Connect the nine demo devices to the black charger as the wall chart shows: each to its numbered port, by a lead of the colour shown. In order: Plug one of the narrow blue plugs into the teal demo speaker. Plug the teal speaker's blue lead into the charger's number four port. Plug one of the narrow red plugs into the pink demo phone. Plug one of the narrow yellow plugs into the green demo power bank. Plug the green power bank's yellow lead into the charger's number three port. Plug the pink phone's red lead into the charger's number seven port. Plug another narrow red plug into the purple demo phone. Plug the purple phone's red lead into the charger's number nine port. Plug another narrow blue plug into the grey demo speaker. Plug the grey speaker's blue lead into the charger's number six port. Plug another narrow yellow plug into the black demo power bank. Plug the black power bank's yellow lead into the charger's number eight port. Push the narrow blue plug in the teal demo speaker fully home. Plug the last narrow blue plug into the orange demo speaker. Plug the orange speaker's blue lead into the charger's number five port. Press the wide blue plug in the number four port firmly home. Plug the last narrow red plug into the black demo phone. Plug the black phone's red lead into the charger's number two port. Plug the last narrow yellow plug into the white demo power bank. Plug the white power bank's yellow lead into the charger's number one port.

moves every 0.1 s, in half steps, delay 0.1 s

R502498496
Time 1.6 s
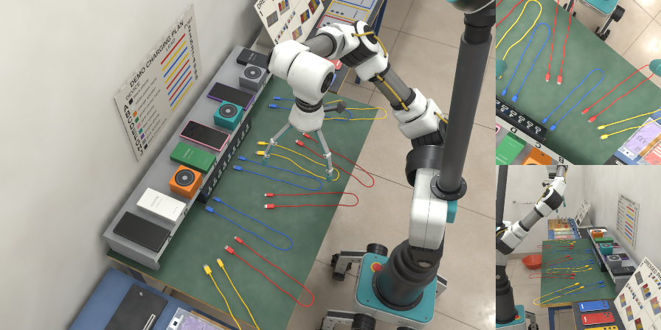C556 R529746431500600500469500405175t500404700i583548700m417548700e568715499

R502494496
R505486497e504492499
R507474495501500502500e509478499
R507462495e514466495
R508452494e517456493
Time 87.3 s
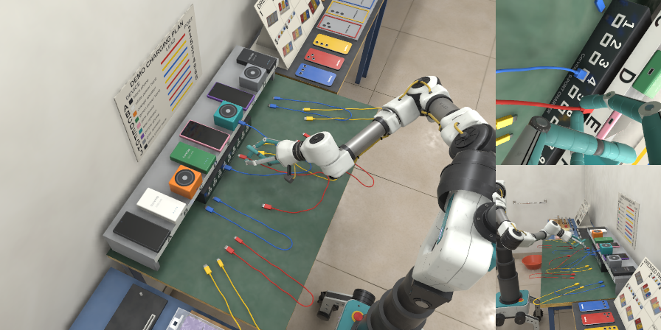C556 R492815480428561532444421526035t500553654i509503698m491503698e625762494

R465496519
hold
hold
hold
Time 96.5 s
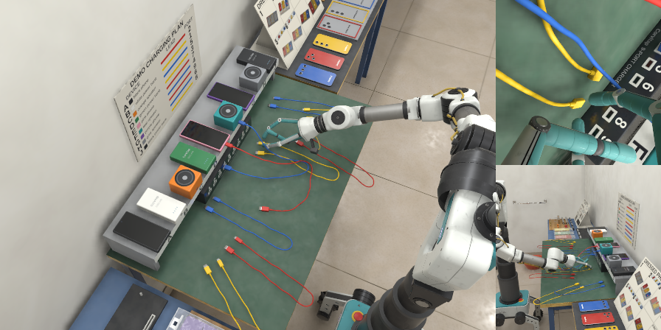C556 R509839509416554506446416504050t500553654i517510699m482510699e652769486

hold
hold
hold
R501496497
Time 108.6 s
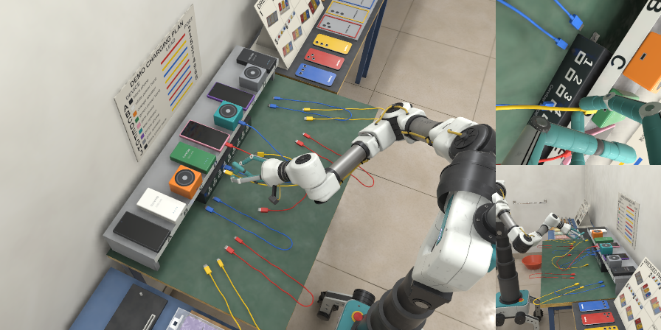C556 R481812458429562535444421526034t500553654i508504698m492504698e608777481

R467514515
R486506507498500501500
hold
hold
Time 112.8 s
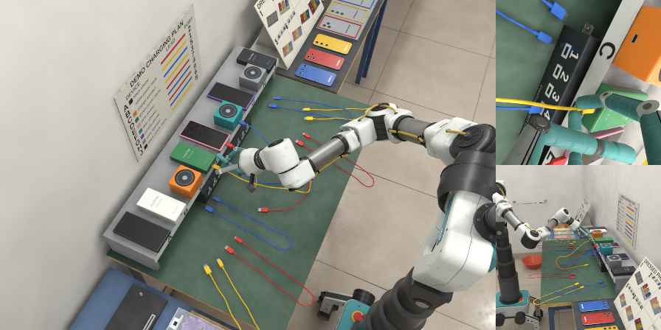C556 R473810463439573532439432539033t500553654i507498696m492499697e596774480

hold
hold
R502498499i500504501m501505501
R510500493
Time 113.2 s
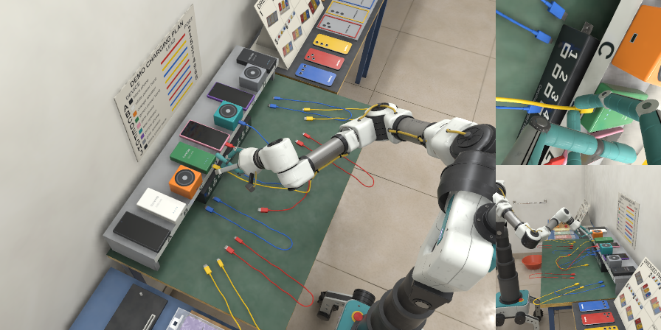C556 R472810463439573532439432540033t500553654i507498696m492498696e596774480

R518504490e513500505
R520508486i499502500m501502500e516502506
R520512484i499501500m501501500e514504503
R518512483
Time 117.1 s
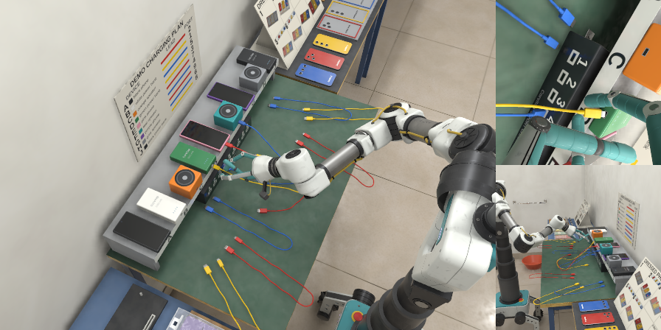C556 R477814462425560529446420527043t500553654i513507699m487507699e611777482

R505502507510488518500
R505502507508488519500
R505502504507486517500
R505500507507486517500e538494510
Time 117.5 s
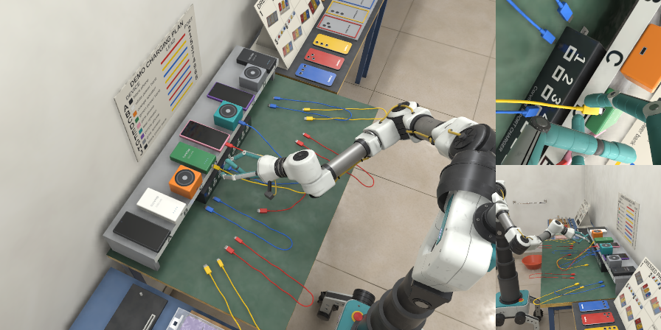C556 R477814463418551526453414519043t500553654i513507699m487507699e618777483

R505500507509486516500e537494508
R503500505510486518500e537498504
R503502505508486519500
R502502506507488517500
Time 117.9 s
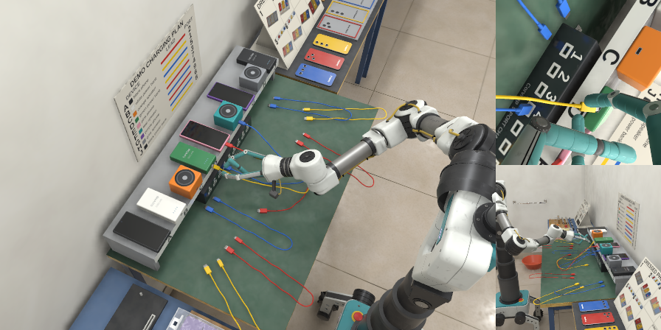C556 R477814464411541522460409511043t500553654i513507699m487507699e624777484

R502504506506488515500
R498504504506490515500
R495506503503490515500
R492506503502492513500
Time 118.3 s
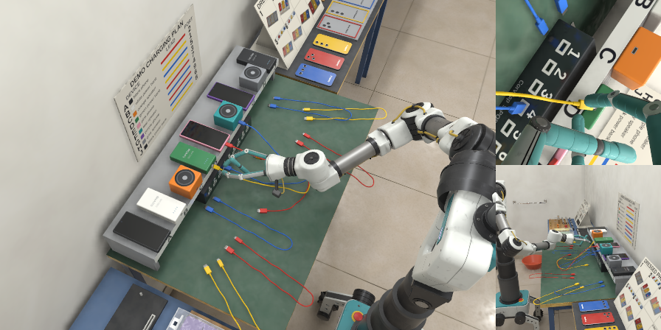C556 R476814465407532517469405506043t500553654i513507699m487507699e628780482

R493506505502492513500
R491508504503492512500
R491512504502494511500
R489514502
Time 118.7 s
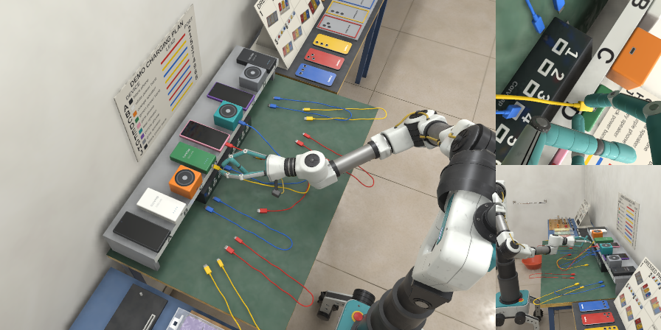C556 R475816466404525513476403503043t500553654i513507699m487507699e630784477

R489514502
R493508500
hold
hold
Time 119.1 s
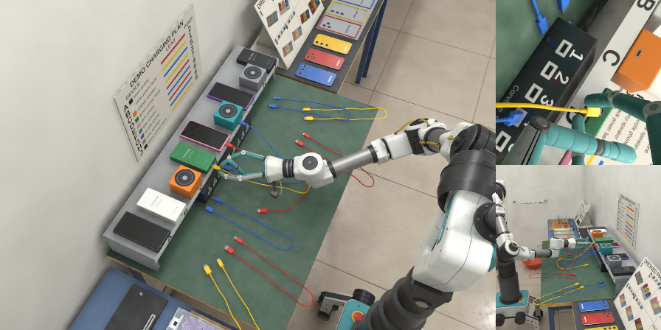C556 R473818467403523512477403503043t500553654i513507699m487507699e630787474

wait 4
R499494496
hold
hold
hold
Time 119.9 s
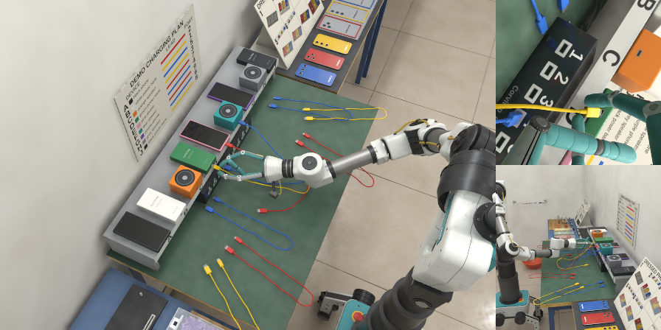C556 R473818466403523512477403503043t500553654i513507699m487507699e629787474

Ri494497498m507497498
hold
Ri494497498m506497498
Ri495497499m505497499
Ri495497499m505496498
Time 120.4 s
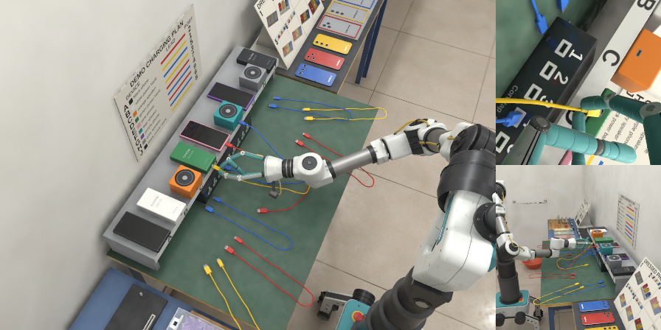C556 R473818466403523512477403503035t500553654i508504698m492504698e629787474

Ri495497499m506496498
Ri493498498m508497497
Ri491499497m509499497
Ri490501497m510501497
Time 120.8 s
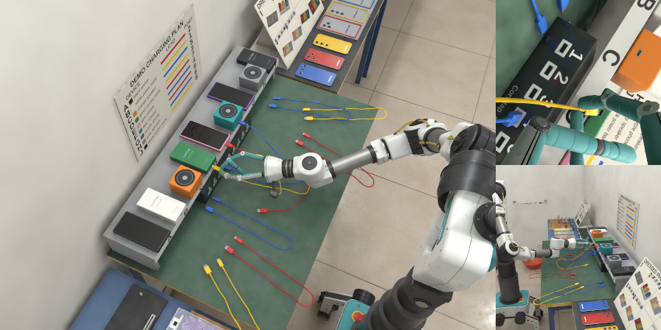C556 R473818466403523512477403503033t500553654i507502698m493502698e629787474

hold
hold
hold
hold
R504494495498500497500
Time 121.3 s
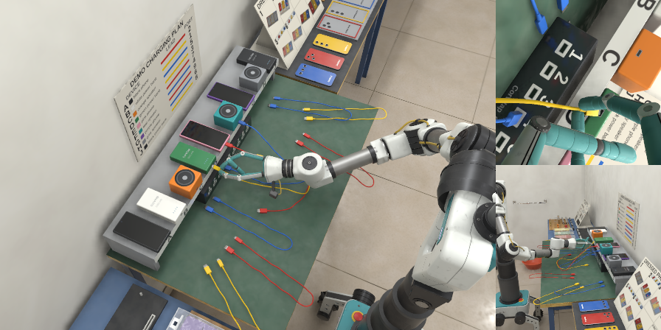C556 R473818466403523512477403503033t500553654i507503698m493503698e629787474

R507492495494502495500
R507488493492504491500
R506490491489504488500
R503490491488504486500
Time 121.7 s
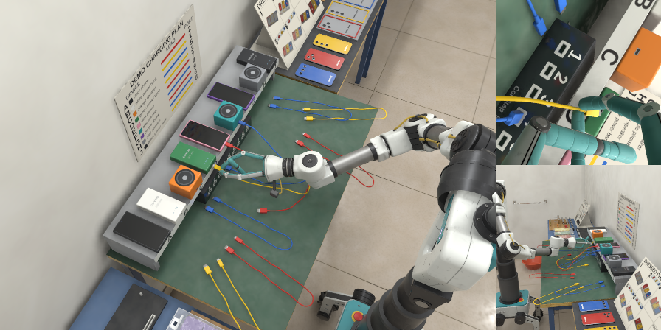C556 R474817466405527513473404508033t500553654i507503698m493503698e628783478

R504492492489504483500
R504490492489506483500
R504490492489506483500e481460532
R504490492487506485500e481464530
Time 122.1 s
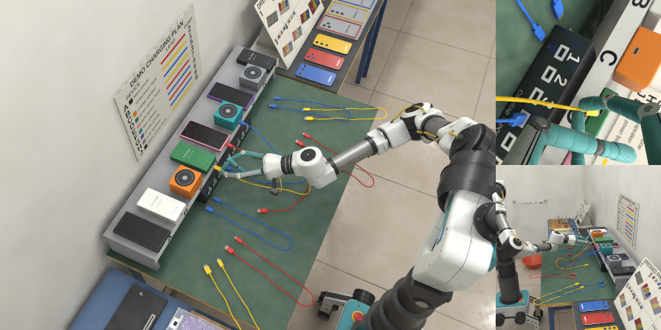C556 R474816465408537513465408515033t500553654i507503698m493503698e625777484

R503490493487504485500e484466526
R503488493488504486500e484468523
R502488492488504486500e485470520
R503490493489506483500
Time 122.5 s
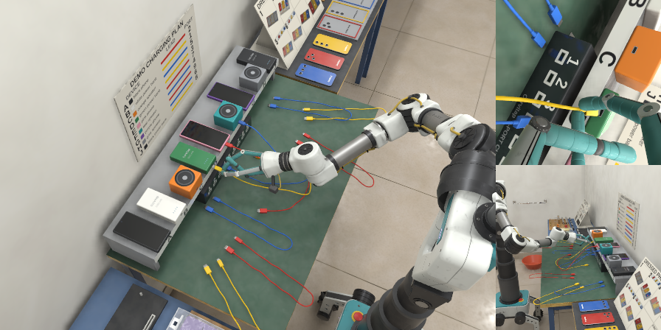C556 R475816464412545512458412523033t500553654i507503698m493503698e622772488

R503490493489506483500
R503490493489506483500
R503488493488504486500
R501488494487504485500
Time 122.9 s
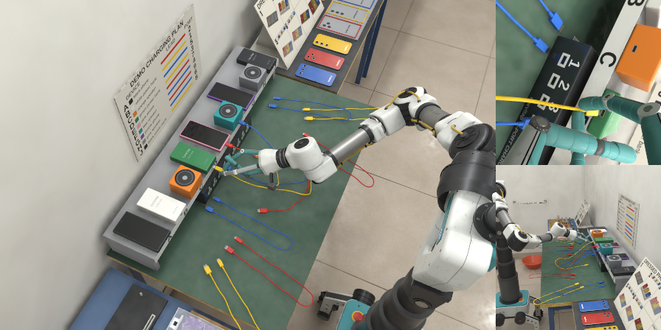C556 R476815463417554512451418531033t500553654i507503698m493503698e619768490

R501488494487504485500
R498488494487506485500
R500490493488506486500
R500488493490506485500
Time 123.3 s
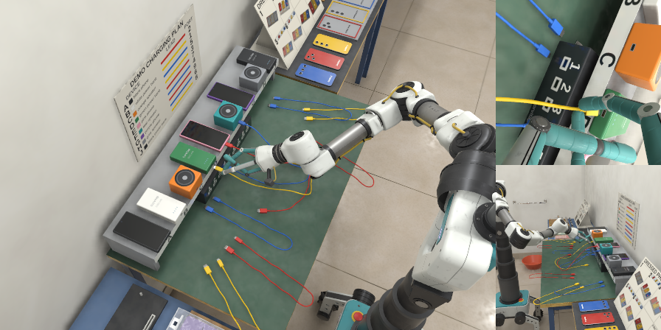C556 R476814463422562509446425539033t500553654i507503698m493504698e615764492

R501488494490504485500
R499488496487504485500
R499490496487504485500
R499488496487506485500
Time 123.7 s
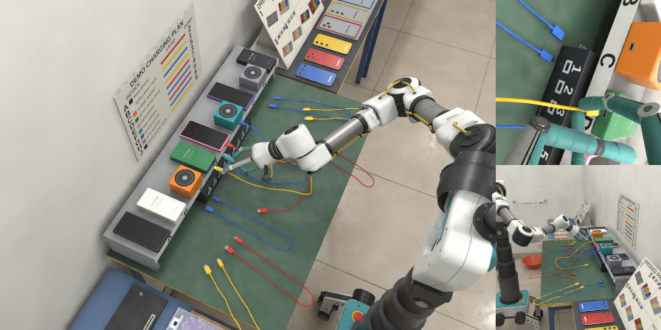C556 R476813462428569507441433546033t500553654i507503698m493504698e612761493

R501488494490506485500
R501488494488504486500
R501490494489504488500
hold
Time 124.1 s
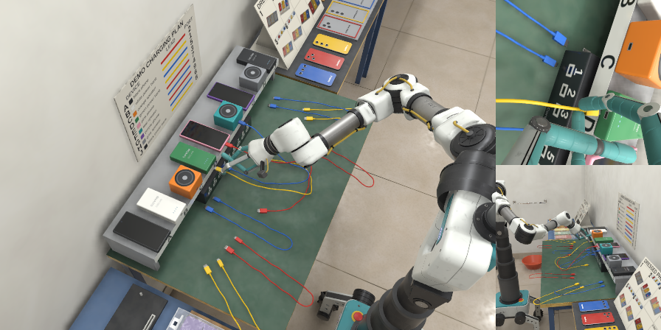C556 R476812462434575504437442552033t500553654i507503698m493504698e608758494

hold
hold
hold
R499496498497500499500
R497494499496502501500
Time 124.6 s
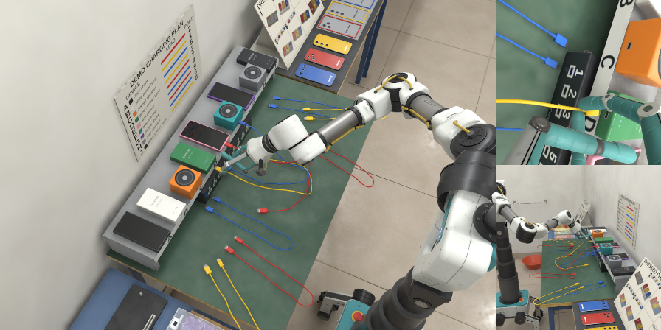C556 R476812461435576503437444553033t500553654i507503698m493504698e608757494

R497492499494504499500e502490506
R497492499493504500500
R497490499493504500500
R497492499493504500500
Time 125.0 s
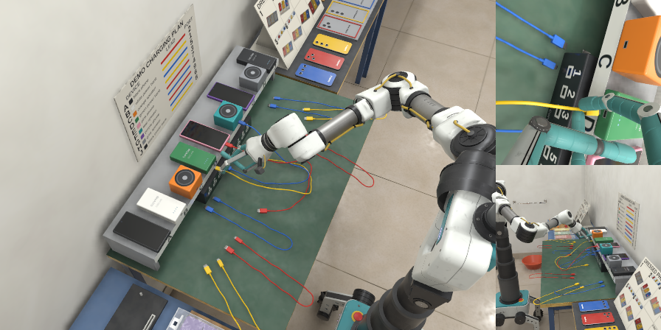C556 R476811462435576501438446556033t500553654i507503698m493504698e607756495

R498492501
R498492501496502501500
R497494499496502501500
R499496498
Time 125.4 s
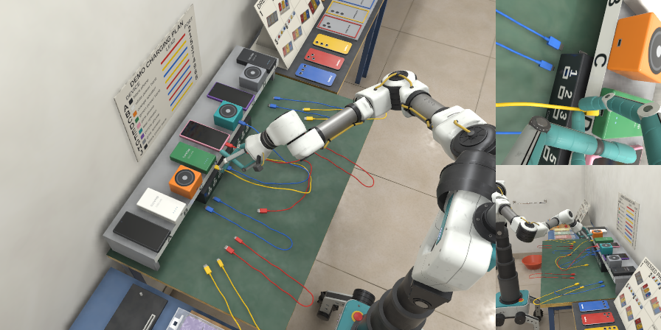C556 R475810462435576500439448559033t500553654i507503698m493504698e607756495

hold
hold
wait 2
R502500499
hold
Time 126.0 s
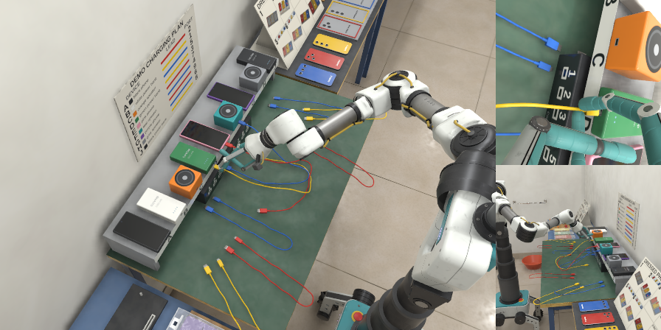C556 R475810462435576499439448560033t500553654i507503698m493504698e608756495

hold
R502498496
hold
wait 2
R501496497498500501500
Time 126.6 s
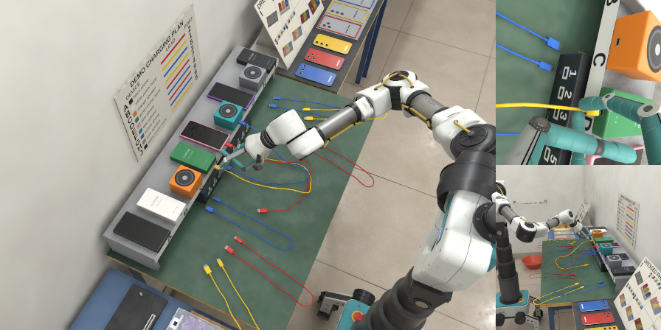C556 R475810462435576499439448560033t500553654i507503698m493504698e608756495

R503496498497500502500
R503496498495500503500
R503496498495500503500
R499498498
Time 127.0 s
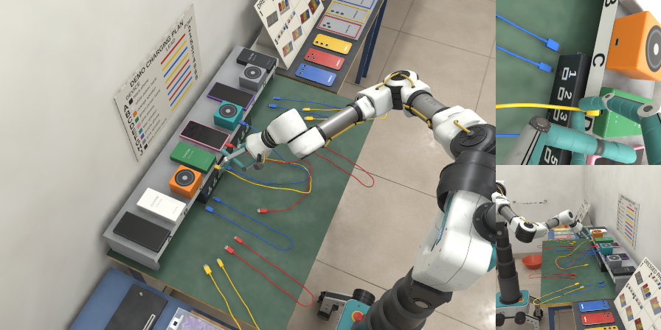C556 R475810462434575497440449561033t500553654i507503698m493504698e609756495

R497500499
R496502501498500501500
R496502501
R494502502
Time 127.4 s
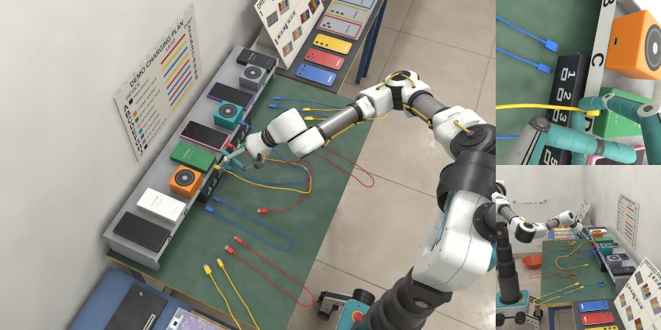C556 R475810463433574497440449562033t500553654i507503698m493504698e609756495

R493500500
R493496500
R494494502
R494494502
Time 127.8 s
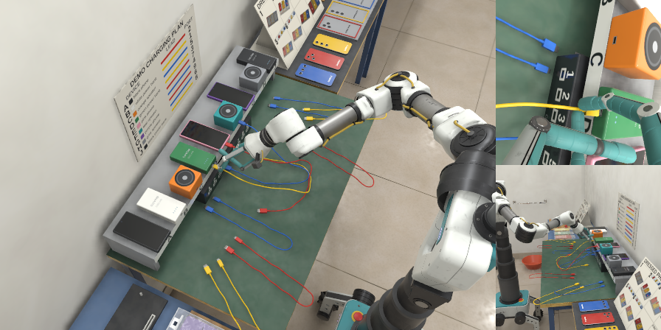C556 R474811463433574496440449562033t500553654i507502698m493503698e608757495

hold
hold
hold
R497496502m508501498
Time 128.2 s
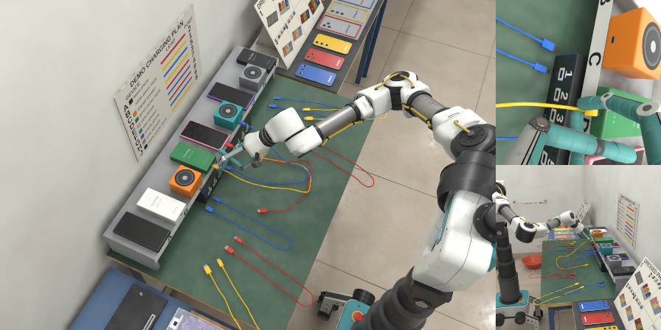C556 R473810463433574496440449562032t500553654i506501697m493502698e608757495

R495496503
R493496505
R492496506m509502498
Ri492504498
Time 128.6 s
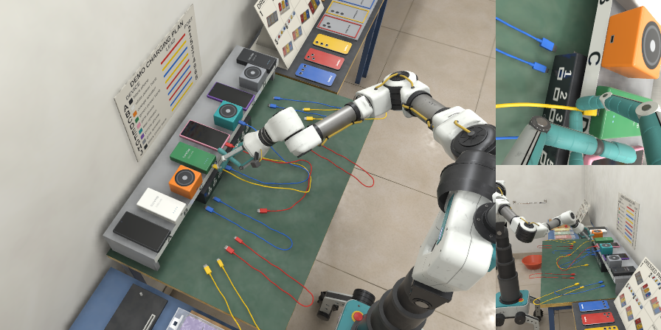C556 R473810463433574496440450562032t500553654i506500697m492501697e608756495

hold
hold
hold
R491494504
R486494505
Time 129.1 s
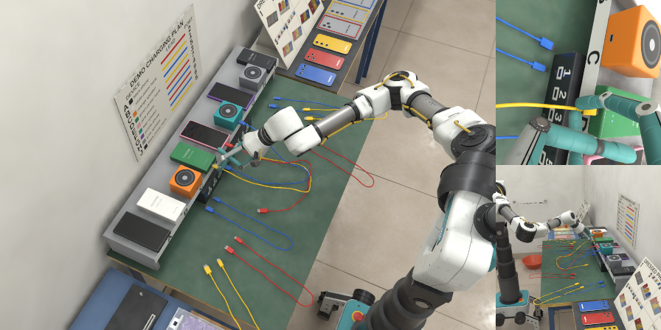C556 R473810464433574496440450562032t500553654i506499697m492500697e607756495

R483494507
R483494507501502502500
R486494507
hold
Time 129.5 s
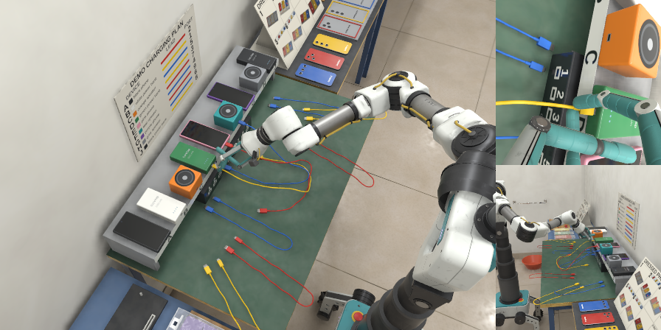C556 R471810464433574496440450562033t500553654i506496696m492496696e606756494

hold
hold
hold
hold
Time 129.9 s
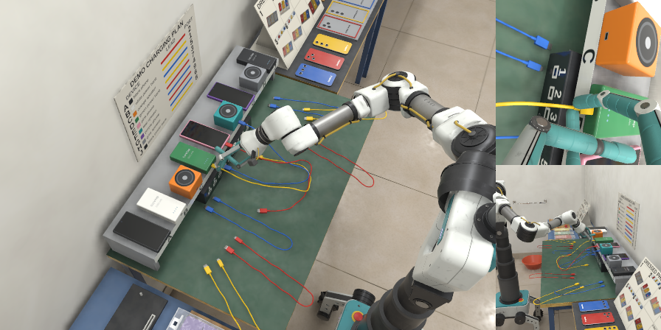C556 R471810464433574496440449562033t500553654i506496696m492497696e606756494

R500498500
R507498495
R513500491
R515500490
R512500492
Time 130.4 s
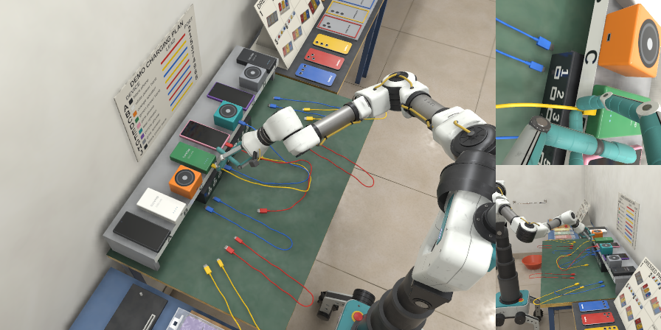C556 R472810464433574497441449562033t500553654i506503697m493503698e608757494

hold
Ri491499497m509498497
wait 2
Ri506503499m495503499
Ri505503498
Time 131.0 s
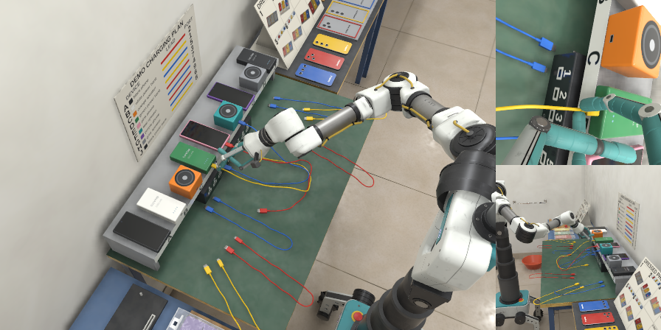C556 R473810463433574497441449562035t500553654i508505698m492505698e608757494

Ri505503498m495503498
Ri509505501m491505500
Ri506503503m494503502
hold
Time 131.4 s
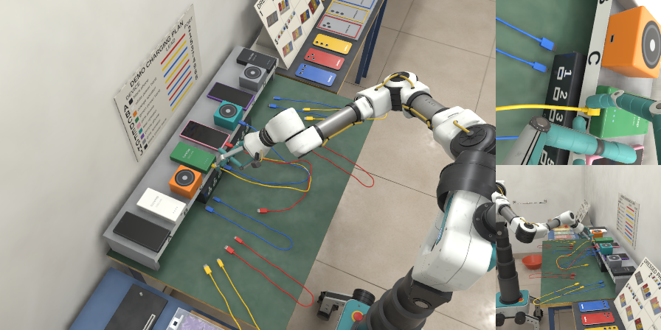C556 R473810463433574497441449562050t500553654i517511698m483511698e608757494

Rm500499502
Ri500499501
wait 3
R518480498
R536466500503500501500
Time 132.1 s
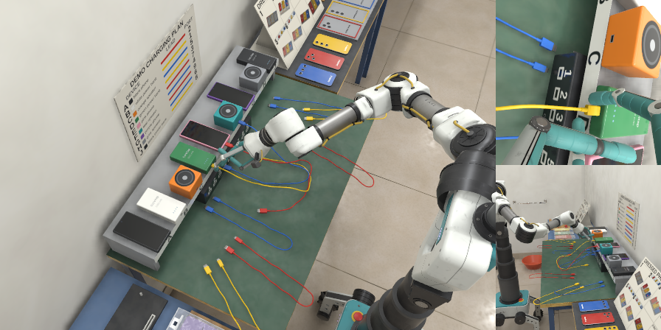C556 R474810463433574497441449562050t500553654i518510700m483510700e609757495

R564468512509498503500e562470523
R586486523519498506500e586472523
R599514539529498507500
R603534544536496510500
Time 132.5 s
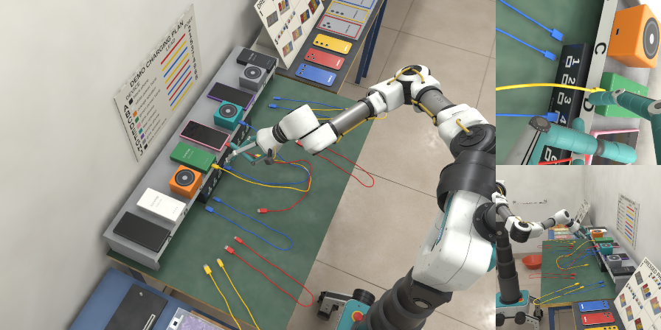C556 R487807468431572504442442557050t500553654i518510700m483510700e621753498

R602546549538496510500
R602550549540496512500
R603552548540498512500
R602552549540496512500
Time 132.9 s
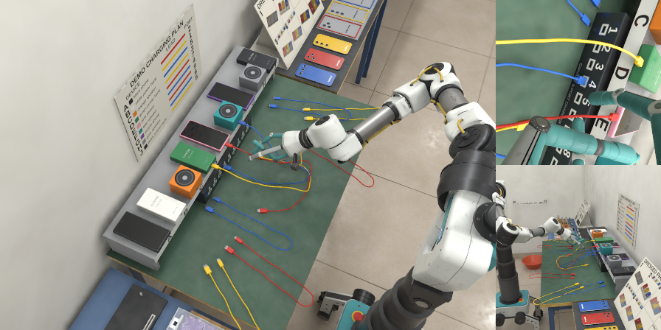C556 R504815478427565518445427540050t500553654i518510700m483510700e640752498

R594548545536496510500
R583542540533496509500
R564530529524498507500
R545522520518498505500
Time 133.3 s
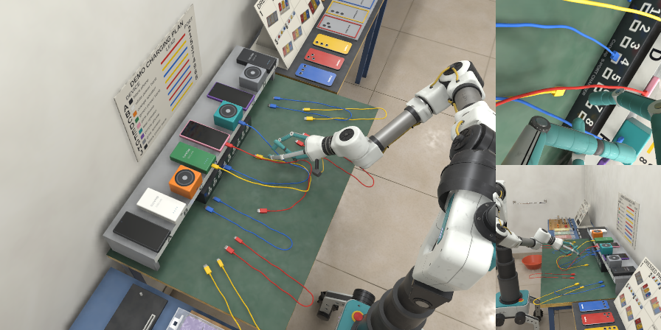C556 R519822486423557529448418524050t500553654i518510700m483510700e652749496

R526510509
R511504502506500501500
hold
hold
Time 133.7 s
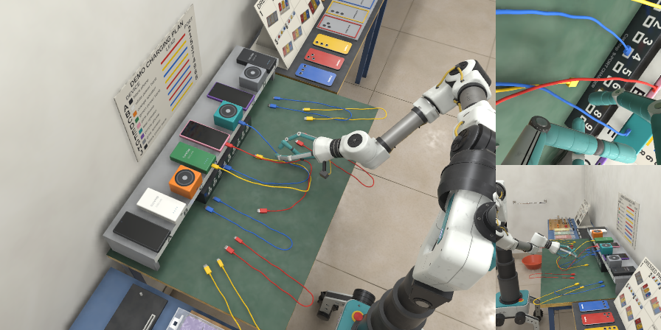C556 R522824487422555531449416520050t500553654i518510700m483510700e654748496

hold
hold
hold
R499496498
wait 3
R506494520500496500500
R512494543500492500500
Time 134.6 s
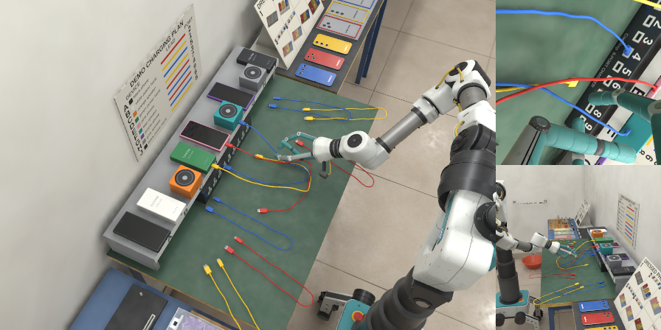C556 R522824488422555531449416520050t500553654i518510700m483510700e654748496

R511502558500490500500e517452510
R502514557500490500500
R481530540500492500500
R463542523
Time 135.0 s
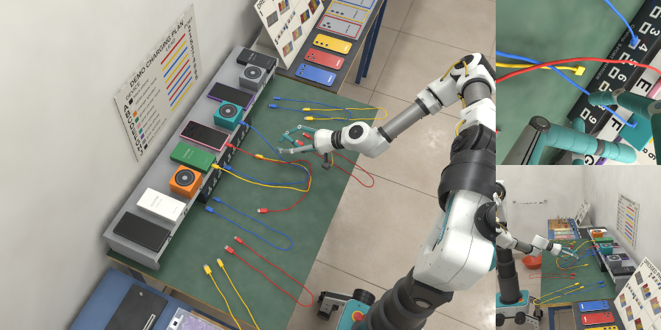C556 R523825497421555527448416517050t500553654i518510700m483510700e656743497

R452544511
R450542508
R452538508
R456534503
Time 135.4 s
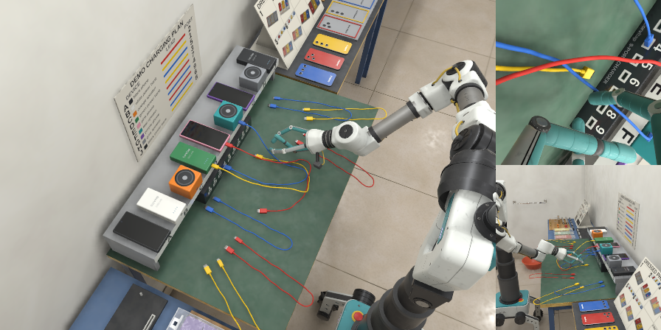C556 R515833500420554526448416516050t500553654i518510700m483510700e650752495

R463524489
R471514476
R478506464
R482504464
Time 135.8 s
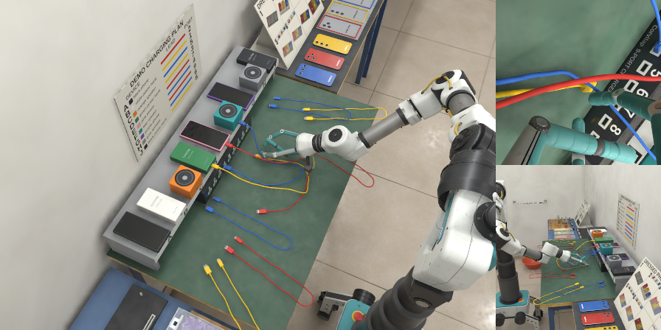C556 R509838498420554526448416517050t500553654i517510700m483510700e645758494

R488508472e487514495
R495514482e491510497
hold
hold
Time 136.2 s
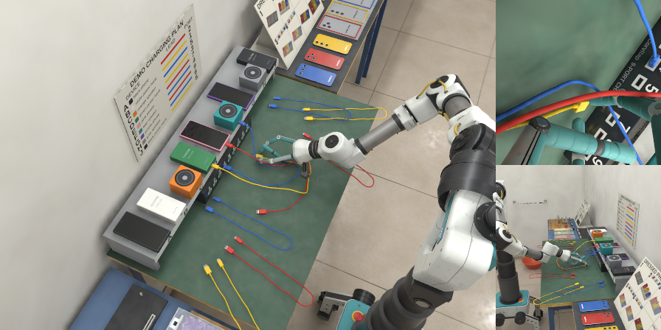C556 R507840494420555526448416517050t500553654i517511700m483510700e643760493

R501500497
hold
hold
hold
Ri492495500m508496500
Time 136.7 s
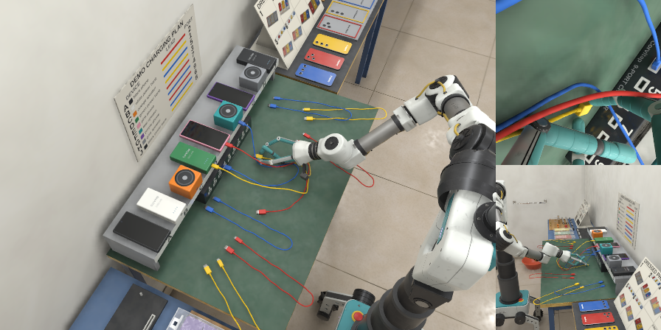C556 R507840494420555526448416517050t500553654i517511700m483510700e643761493

hold
hold
Ri494495499m507496499
Ri492492498m510495497
